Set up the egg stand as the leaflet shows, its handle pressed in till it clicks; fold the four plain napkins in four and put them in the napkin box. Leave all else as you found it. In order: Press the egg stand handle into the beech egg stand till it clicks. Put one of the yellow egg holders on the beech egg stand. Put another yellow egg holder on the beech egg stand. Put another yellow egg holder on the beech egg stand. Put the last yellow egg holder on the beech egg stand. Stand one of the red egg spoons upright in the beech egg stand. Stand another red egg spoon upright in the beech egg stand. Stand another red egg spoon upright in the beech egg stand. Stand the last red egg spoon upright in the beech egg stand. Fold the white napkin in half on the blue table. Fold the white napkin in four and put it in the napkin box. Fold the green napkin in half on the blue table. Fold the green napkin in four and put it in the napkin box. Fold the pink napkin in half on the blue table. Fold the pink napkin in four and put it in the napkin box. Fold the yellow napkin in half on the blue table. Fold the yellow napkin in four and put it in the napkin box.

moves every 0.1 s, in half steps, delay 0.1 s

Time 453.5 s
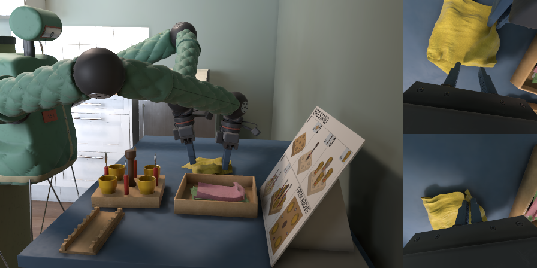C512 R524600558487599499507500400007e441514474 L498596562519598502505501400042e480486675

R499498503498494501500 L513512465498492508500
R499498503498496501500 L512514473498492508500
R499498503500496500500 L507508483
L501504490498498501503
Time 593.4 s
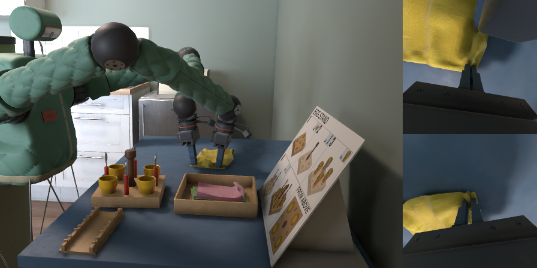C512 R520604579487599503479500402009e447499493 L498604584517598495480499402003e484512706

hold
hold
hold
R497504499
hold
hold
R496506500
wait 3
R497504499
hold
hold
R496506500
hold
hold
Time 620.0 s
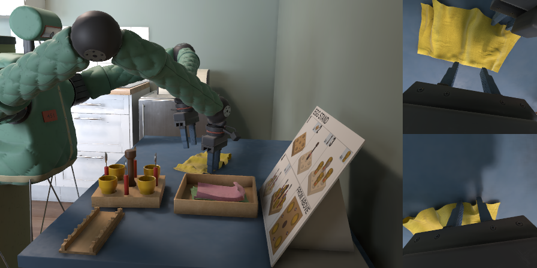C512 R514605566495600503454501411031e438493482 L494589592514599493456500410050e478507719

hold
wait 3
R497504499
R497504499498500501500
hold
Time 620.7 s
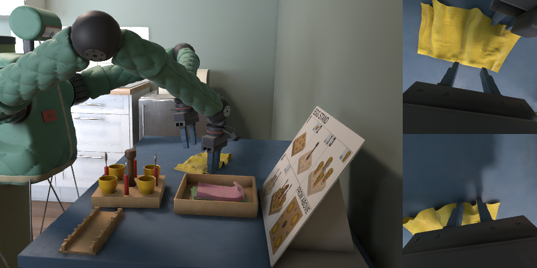C512 R514605566495600503454500411031e438493482 L494590592514599493456500410050e478508719

hold
hold
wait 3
R496504497500500500506
R495504496
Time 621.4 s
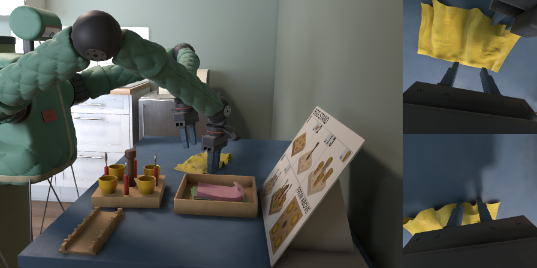C512 R514605566495600502454500411031e438493482 L494590592514599493456500410050e478508719

R494502494500500500512
R493502492
R493504492500500500506
R492504490
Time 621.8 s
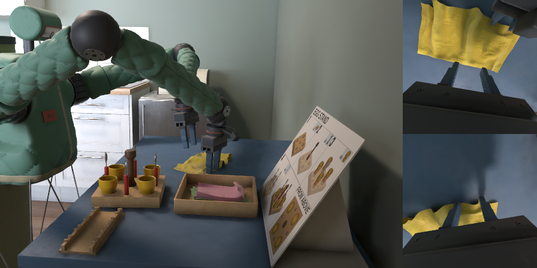C512 R514605565495600502454500411049e438493481 L494590592514599493456500410050e478508719

R492502490498500501506
R493504492
R494504494
hold
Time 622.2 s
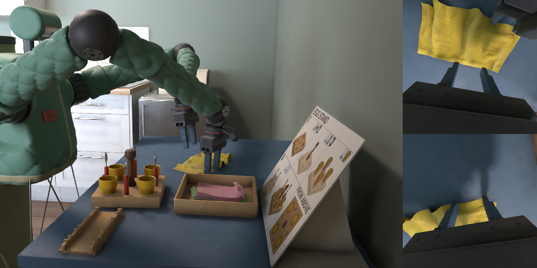C512 R513605564495600502454500411055e437493480 L494589592514599493456500410050e478508719

hold
hold
R496496497500500500500
R496492497
R497480499
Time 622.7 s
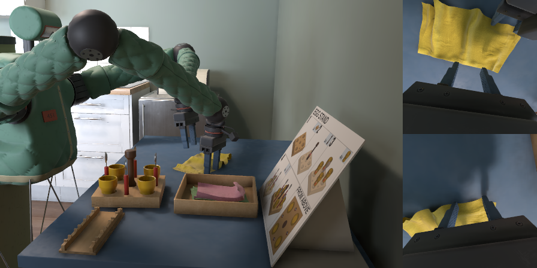C512 R513604563495600502453500411055e437493480 L494590592514599493456500410050e478508719

R499470503498500501497
R505468513
R509476525
R514482533
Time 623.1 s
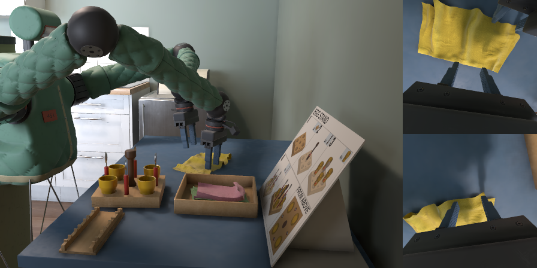C512 R514599566495600501454499411052e437490482 L494589592514599493456500410050e478507719

R517486539500502500495
R518488541
R518488541500500500500
R518488541
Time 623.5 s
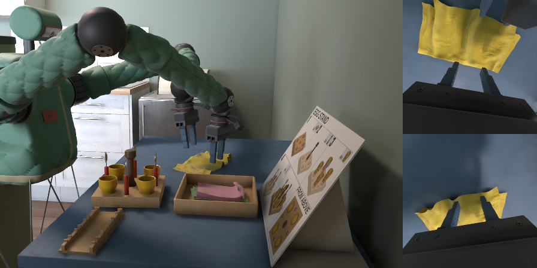C512 R519596576494600501453498412047e441491489 L494590592514599493456500410050e478507719

R517488539500500500495
R515492540e528512542
R515496540502500499497
R514498542
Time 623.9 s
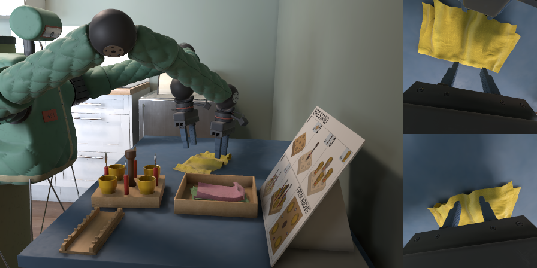C512 R522595584494600501453498412039e445491497 L494589592514599493456500410050e478507719

R516502541
R514502542
R513502541500500500496
R511502537
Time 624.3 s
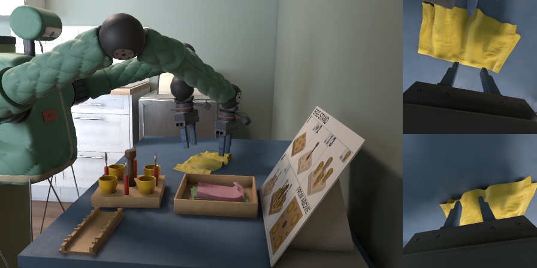C512 R526596593494600502453498412035e450493505 L494590592514599493456500410050e478507719

R510500531
R505500522
R502498512
R500498504
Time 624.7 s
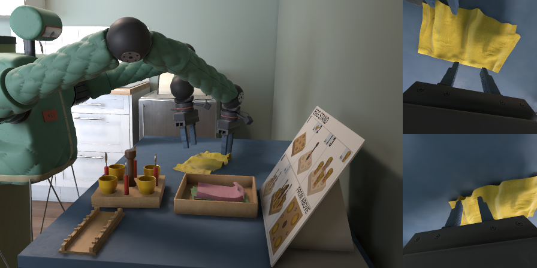C512 R528597598494600502453498412035e452495510 L494590592514599493456500410050e478507719

hold
hold
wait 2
R496498497499500498500
hold
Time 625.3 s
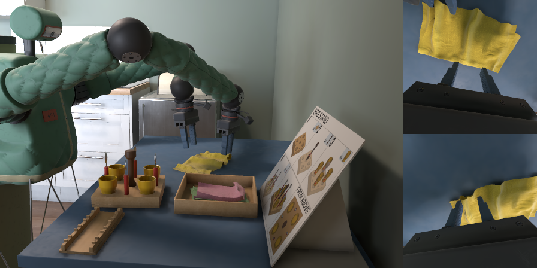C512 R528597598494600501453498412035e452494510 L494590592514599493456500410050e478507719

R495500496501500497500
R497504495
R497504495
R495504496
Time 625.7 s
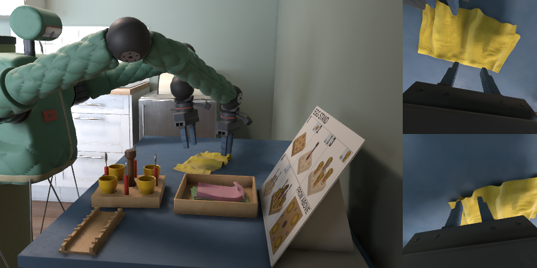C512 R528599598495600502453499412035e452495509 L494590592514599493456500410050e478507719

R495504496
R494502494
R493500492
R495500491
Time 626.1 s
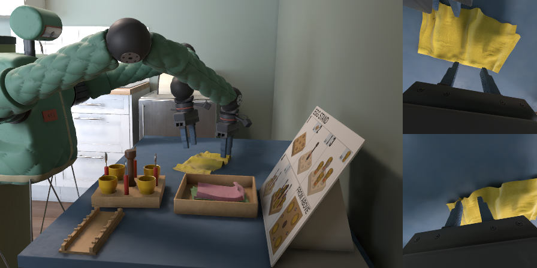C512 R527600597495600502453499412035e452495508 L494590592514599493456500410050e478507719

R495502491
R496502493
R494500494
R495500496
